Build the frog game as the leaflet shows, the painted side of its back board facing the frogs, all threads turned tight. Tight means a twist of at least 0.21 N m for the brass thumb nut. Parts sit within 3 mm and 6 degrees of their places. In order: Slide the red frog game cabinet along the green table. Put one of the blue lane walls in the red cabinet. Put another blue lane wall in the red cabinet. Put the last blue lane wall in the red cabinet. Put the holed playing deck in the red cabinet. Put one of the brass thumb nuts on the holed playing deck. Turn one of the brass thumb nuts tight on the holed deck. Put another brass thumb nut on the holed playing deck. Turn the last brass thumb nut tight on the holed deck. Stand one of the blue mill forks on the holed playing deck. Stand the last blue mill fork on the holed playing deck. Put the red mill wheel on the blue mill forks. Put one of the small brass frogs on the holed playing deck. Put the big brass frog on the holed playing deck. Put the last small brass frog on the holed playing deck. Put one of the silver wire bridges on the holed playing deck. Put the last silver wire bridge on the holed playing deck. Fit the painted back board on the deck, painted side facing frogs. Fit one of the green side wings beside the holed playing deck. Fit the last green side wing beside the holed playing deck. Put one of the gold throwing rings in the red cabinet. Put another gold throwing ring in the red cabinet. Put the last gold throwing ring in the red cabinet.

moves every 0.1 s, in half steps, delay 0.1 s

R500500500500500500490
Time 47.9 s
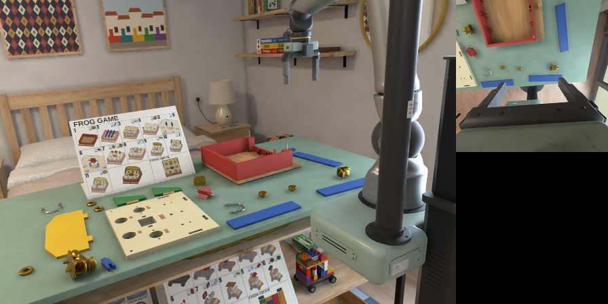C517 R561533556500600500589500546110e591466471

R493512502
R482530507
R468554516
R456576523500498500500
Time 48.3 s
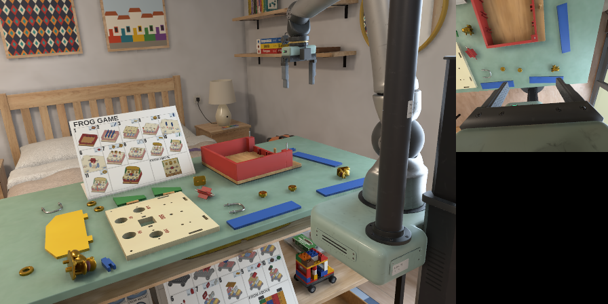C517 R558540558500600500589500546100e588466474

R447594525
R440604528500498500500
R437606528
R439606530502498501500
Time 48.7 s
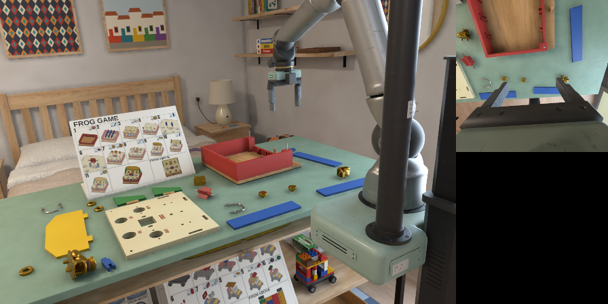C517 R545562564501600499588500548100e575472486

R443602528502498501500
R444596526502498501500
R451582523
R459568519
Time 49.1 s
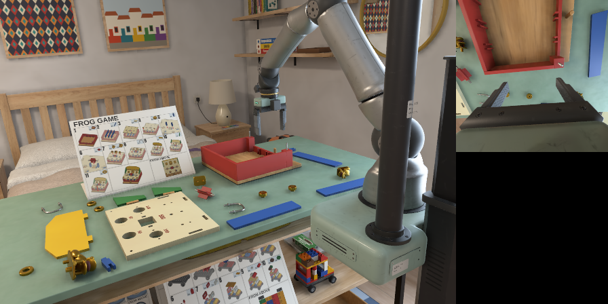C517 R533584570500600500587500549100e563481497

R472548514
R481530509502498501500
R489516505
R495508504
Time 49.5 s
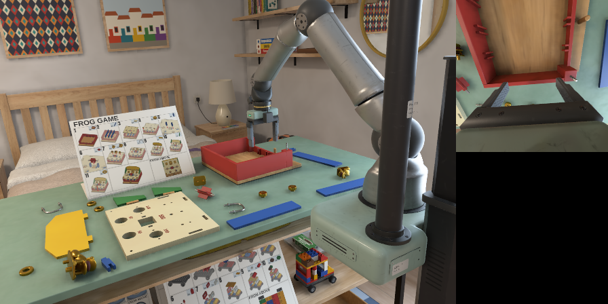C517 R528591572500600500587500550100e559486501

R499504502
hold
hold
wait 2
R498522499
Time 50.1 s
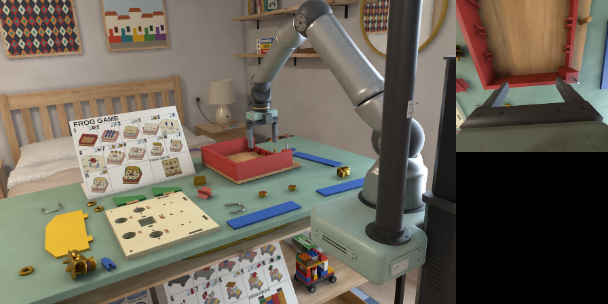C517 R528592572500600500587500550100e559486501

R500544497
R500552497
R501550498e481522513
R502540497e484516508
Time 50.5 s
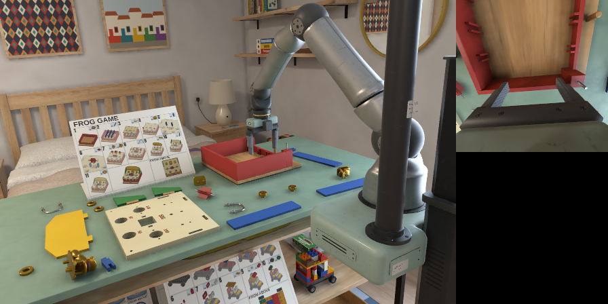C517 R528601572500600500587500550100e556490505

R504526491
R510510483
R514504473
R526504454
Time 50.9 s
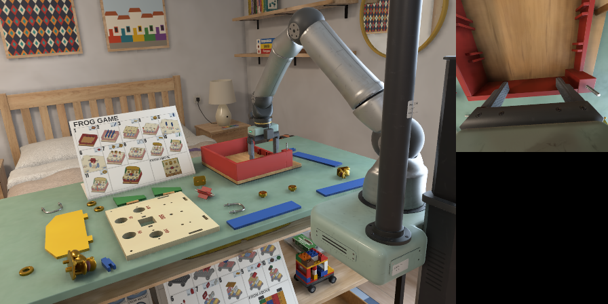C517 R529606571499600502587500550100e556489504

R537504436
R540504432
R538504434
R540504432
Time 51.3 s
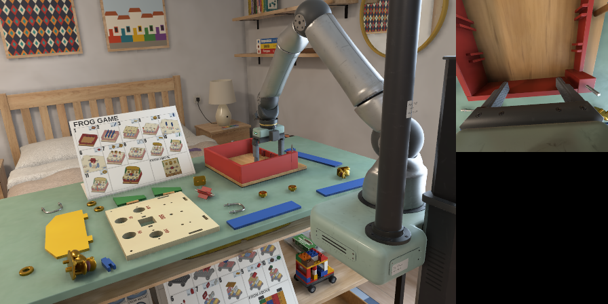C517 R534606561499600503587500550100e560483498

R537504436
R531504444
R523504458
R514504473
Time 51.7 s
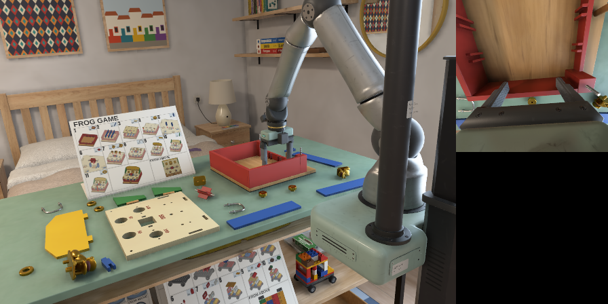C517 R540606551499600502587500550100e563479493

hold
hold
R504486491
R502468497
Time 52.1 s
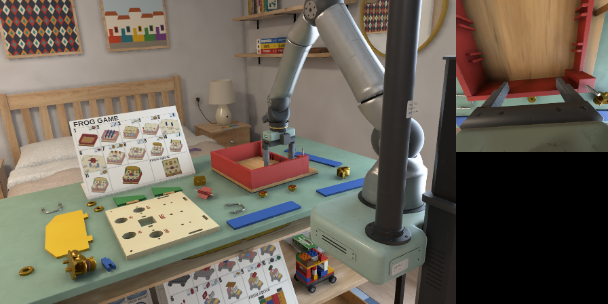C517 R540605550499600501587500550100e564479493

R501446498
R500440500498500499500
R499454502
R500470500
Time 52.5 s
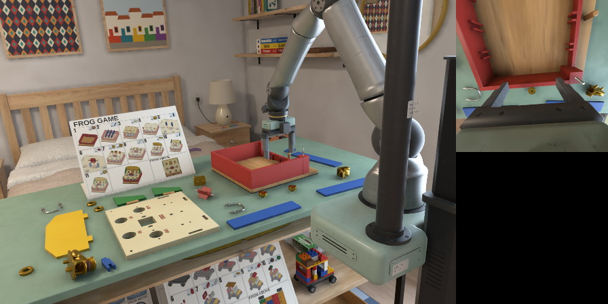C517 R540594550500600500587500549100e568475488

R500484500
hold
hold
hold
R493502480500492500472
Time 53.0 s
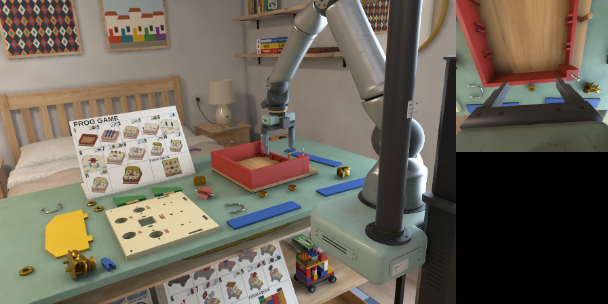C517 R540592550500600500587500549100e569474487

R484502454500482500500
R477502426500468500500
R473502411500454500500
R474500417500446500500
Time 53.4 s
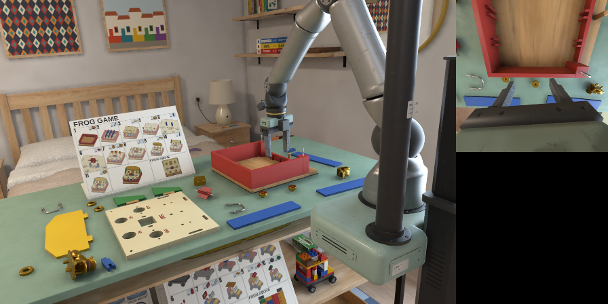C517 R536592538500600500576500565072e572471480

R477500426500442500500
R480500433500440500500
R480500433498440499500
R479500437497440500500
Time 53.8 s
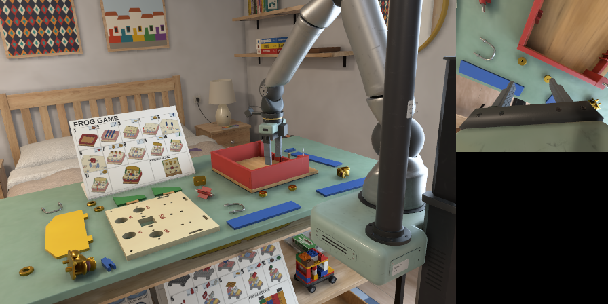C517 R531592521500600501540499592072e576469474

R479502437499440502500
R480510433500440500500
R479524430500442500500
R478548429500446500500
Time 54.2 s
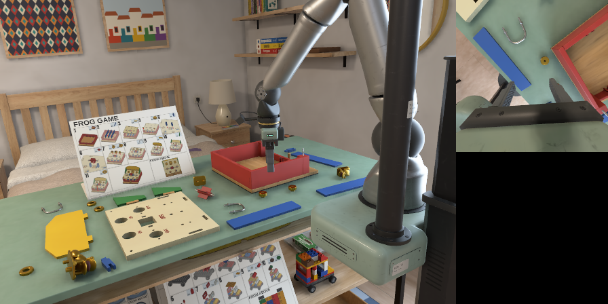C517 R526594507500600500494500600072e576468471

R479566430500450500500
R481568441498460499500
R486556455499470502500
R491538469499482502500e463514500
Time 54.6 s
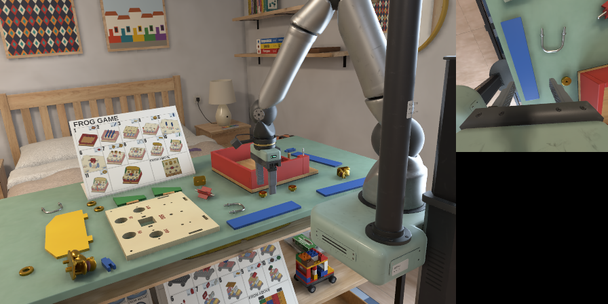C517 R522607493500600500460500592072e565473474

R494522481500490500500
R497512490500494500500
R500506497
hold
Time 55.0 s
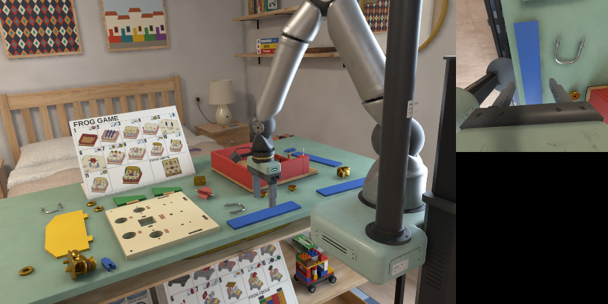C517 R521612489500600500453500588072e561474473

hold
hold
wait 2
R500516500
R500532500
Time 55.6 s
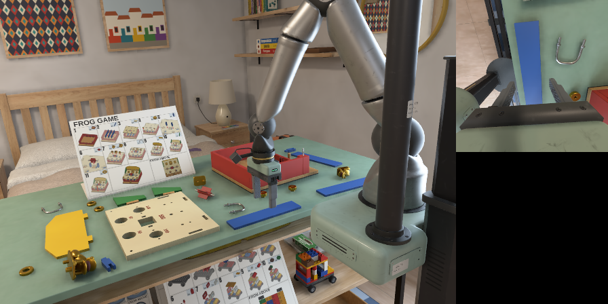C517 R521614489500600500454500589072e560475474

R500538500
R500536500
R500530500
R500520500
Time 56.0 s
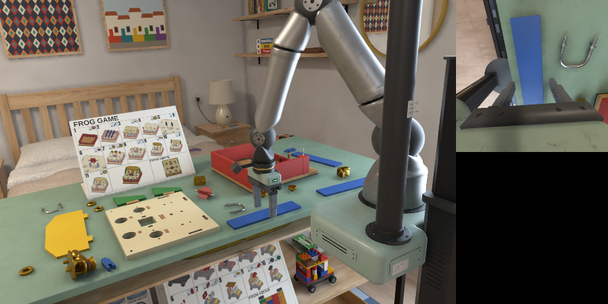C517 R521621489500600500454500589072e553479477

R500510500
hold
hold
R500500500500500500465
hold
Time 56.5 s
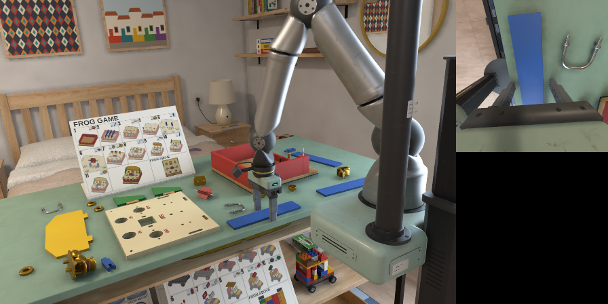C517 R521623489500600500454500589072e552480477

hold
hold
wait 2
R498478496
R491456491
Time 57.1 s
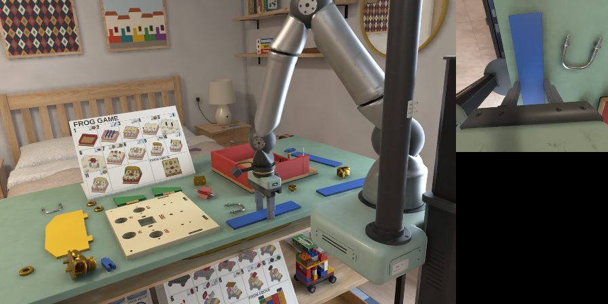C517 R521622489500600500454500589049e553479477

R466452468
R435462443
R417478424
R413494419
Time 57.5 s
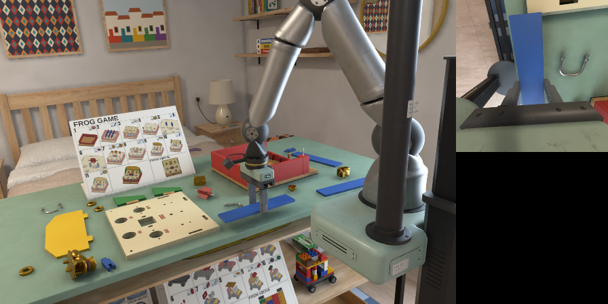C517 R511613480500600500454500589049e554477468

R420508427
R435518440
R463532466
R488542489
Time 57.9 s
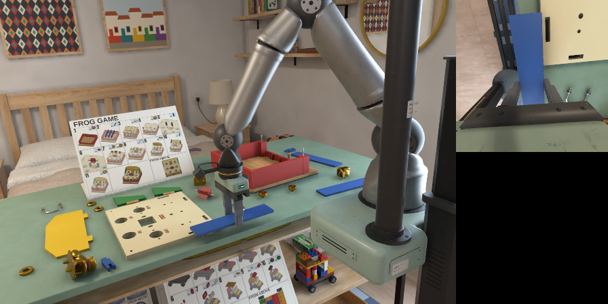C517 R495615465500600500454500589049e544482462

R498538499
R500524500
R500510500
hold
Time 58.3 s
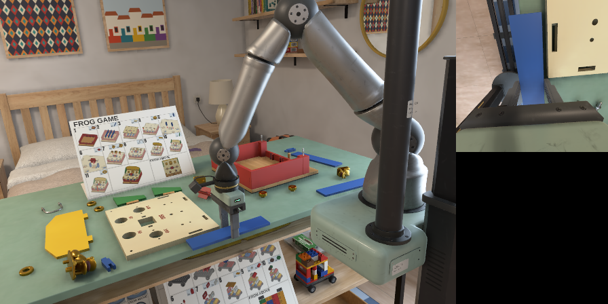C517 R494622465500600500454500589049e540486463

R502500501
hold
R500500500500500500519
hold
hold
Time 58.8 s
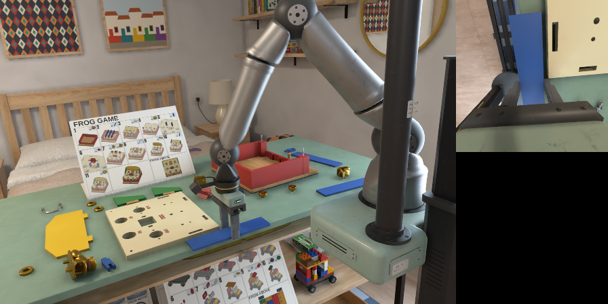C517 R494623465500600500454500589067e540486463

hold
R500496500
R500480500
R500464500
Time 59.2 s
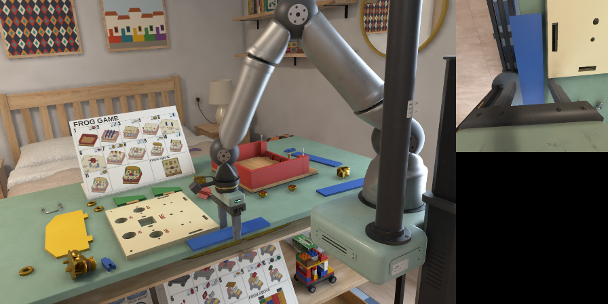C517 R494621465500600500454500589068e541485463

R500474500502500501500
R500492500e508496516
Re504502532
R502498501500500500472e503502530
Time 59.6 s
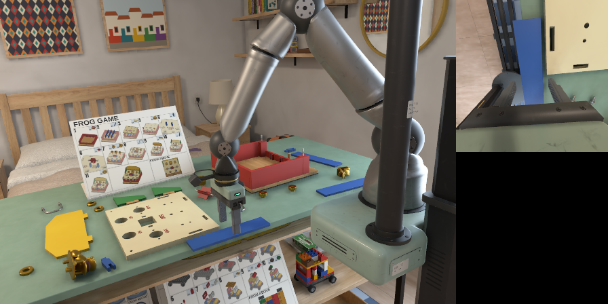C517 R494617465499600501453499589068e544483466

R503492490515500506500e510490480
R504484478533502516500e521480421
R504484468541500522500e523484388
R504488471542500523500e519496383
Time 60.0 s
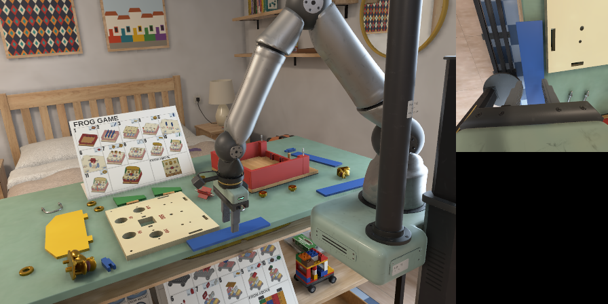C517 R495615461490597520455477586040e547480453

R502492470543500522500e515506387
R505492466545500523500e514518386
R502490470544500525500
R503490475537500520500
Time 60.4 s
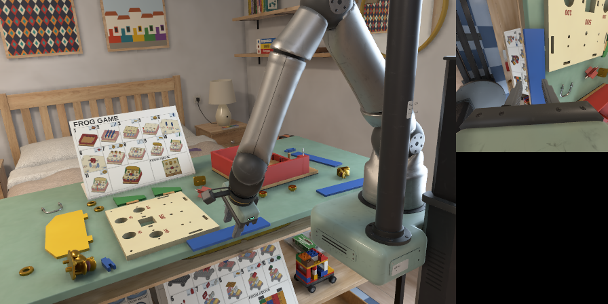C517 R496613454474583550462444573040e550483429

R501492481528500516500
R499494487517500510500
R501496491511500505500e496508485
Re495504496
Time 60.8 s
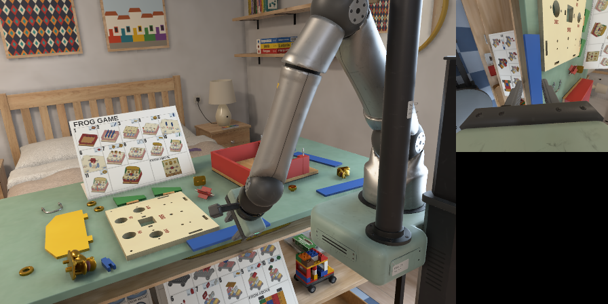C517 R496611451468572562467430564040e551486420

R500500500502500501500
hold
hold
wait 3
R502506501509500504500e489514492
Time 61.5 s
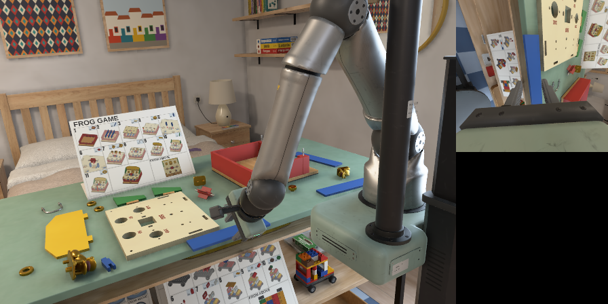C517 R496611451467571562468430563040e551487419

R504512505520500510500e475528480
R503516510529500514500e463548466
R503520510537500520500e452566457
R503524510541500522500e447584454
